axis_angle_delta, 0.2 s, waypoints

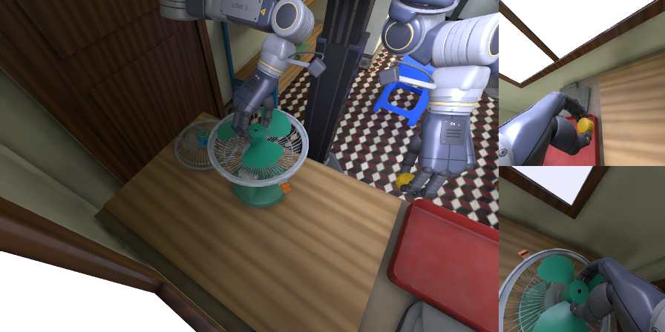R 465 1 270, 0 0 -100, 94 -35 0, 40, tips 15 19 124, 24 74 125, 6 74 125, -10 43 56, -22 42 51. L 434 339 277, 0 0 -100, -90 -44 0, 23, tips 15 -27 124, 24 -65 125, 6 -65 125, -10 -43 56, -22 -42 51. Base. Camera 788 240 686, -44 -38 -82, -56 82 -8

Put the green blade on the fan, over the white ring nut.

right position: -0.1 0.0 -1.1; gripper: 2.6; thumb: 0.2 2.2 -0.5; index: -0.1 -1.2 -0.2; middle: -0.1 -1.2 -0.3; ring: 0.0 0.0 0.0; little: 0.1 -0.1 0.1
left position: 0.0 0.1 0.0; gripper: 0.9; thumb: 0.2 -2.1 -0.6; index: -0.2 1.1 -0.3; middle: 0.0 1.1 -0.4; ring: 0.0 0.0 0.0; little: 0.1 0.1 0.1
base: 0.0 0.0 0.0
